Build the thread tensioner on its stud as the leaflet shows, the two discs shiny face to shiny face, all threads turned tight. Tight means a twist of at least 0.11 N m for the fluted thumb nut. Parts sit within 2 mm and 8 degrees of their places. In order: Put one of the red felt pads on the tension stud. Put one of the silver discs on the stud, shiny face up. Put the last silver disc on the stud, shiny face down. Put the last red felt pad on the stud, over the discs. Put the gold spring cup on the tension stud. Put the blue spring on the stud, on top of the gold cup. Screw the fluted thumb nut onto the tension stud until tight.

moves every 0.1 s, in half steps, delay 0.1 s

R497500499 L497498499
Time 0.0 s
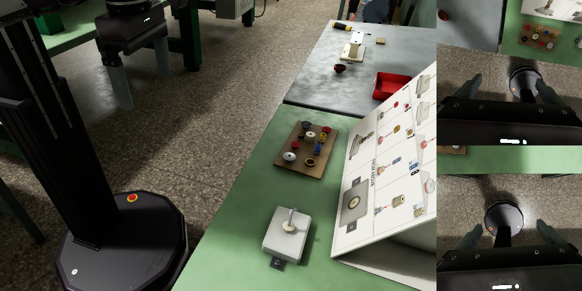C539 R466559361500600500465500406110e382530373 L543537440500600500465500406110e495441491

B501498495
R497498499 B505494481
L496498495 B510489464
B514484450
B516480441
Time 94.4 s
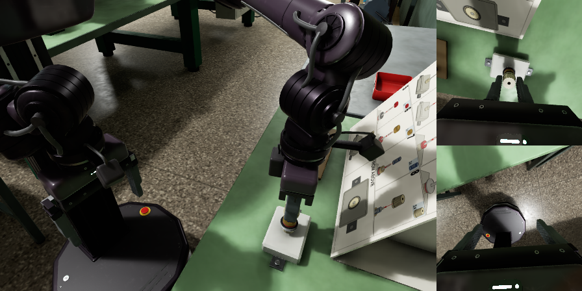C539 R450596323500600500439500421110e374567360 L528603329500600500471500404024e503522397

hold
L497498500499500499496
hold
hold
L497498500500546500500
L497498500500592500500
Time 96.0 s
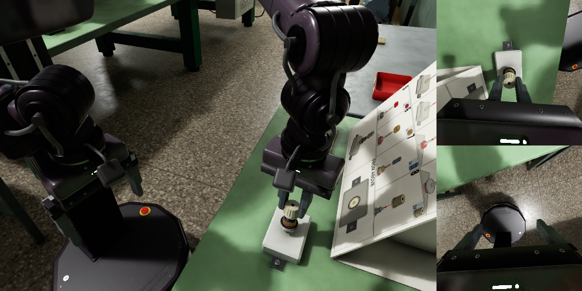C539 R450596323500600500439500421110e374567360 L528603329500600500424500565024e506510395

L494496500500608500500
L494496500500608500500
L494496500500606500500
L494496500500606500500e496474487
L496496501500606500500
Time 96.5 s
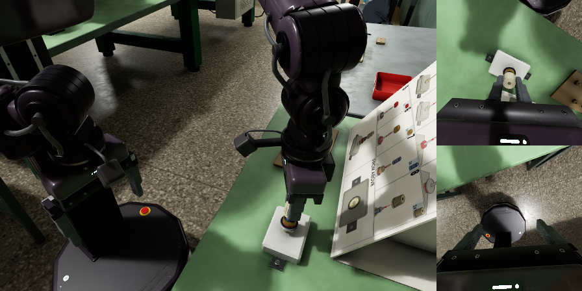C539 R450596323500600500439500421110e374567360 L528603329501600500516500599024e507505394

L494496503501606501500
L494496503501606501500
L496496501500606500500
L496496501500606500500
L496496501500606500500e493490490
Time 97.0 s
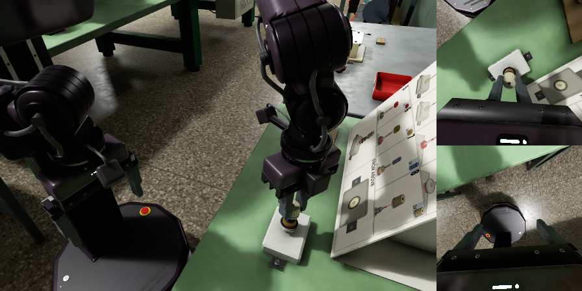C539 R450596323500600500439500421110e374567360 L528603329500600500593500537024e506498392

L497496503500606500500e497498494
L497496503500606500500e499504496
L497496503501606499500e496506496
L497496503501598499511
L497496503500562500500
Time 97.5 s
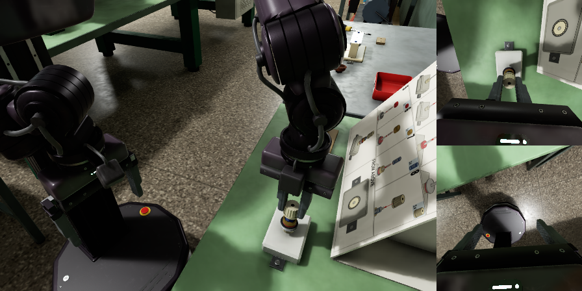C539 R450596323500600500439500421110e374567360 L528603329500600500580500440024e506496391

hold
hold
L499498501500492500500
L499500501500454500500
L499500501500414500500
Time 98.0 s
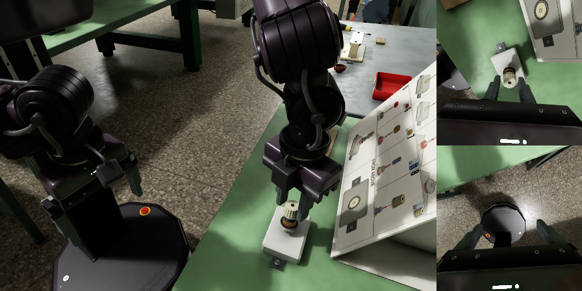C539 R450596323500600500439500421110e374567360 L528602329500600500562500422035e506494391

L499498501500396500500
L497498503500394500500
L497498503500394500500
L500498503500394500500
L497500503500396500500
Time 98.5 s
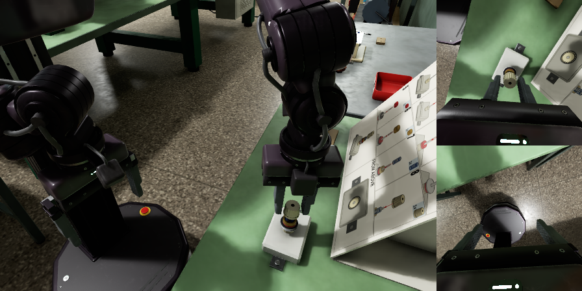C539 R450596323500600500439500421110e374567360 L528602329500600500600500505035e507501393

L497500503500394500500
L499498501500394500500
L499498501500394500500
L496498501500394500500
L497498503501394499500
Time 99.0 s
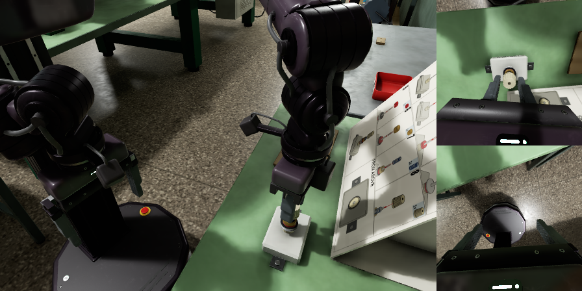C539 R450596323500600500439500421110e374567360 L528603329500600500548500588035e507508395

L497498503501394499500
L497498500499394499500
L499498501499394499500
L497498503500394500500
L497498503500394500500
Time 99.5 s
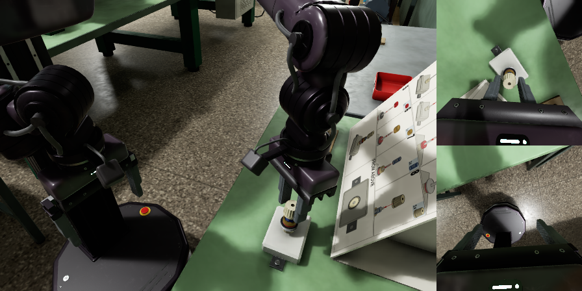C539 R450596323500600500439500421110e374567360 L528602329500600500450500587035e506513396

L496500501500396500500e495506494
L499498501500394500500
L499496501500394500500
L497498503500394500500
L496500501500394500500
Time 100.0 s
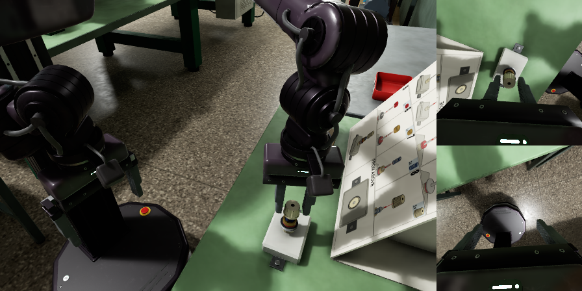C539 R450596323500600500439500421110e374567360 L528602329500600500400500502035e505516397

L497498500500394500500e493506495
L497498503500394500500
L499498501499394499500
L497500503500400500500
L497498503500438500500
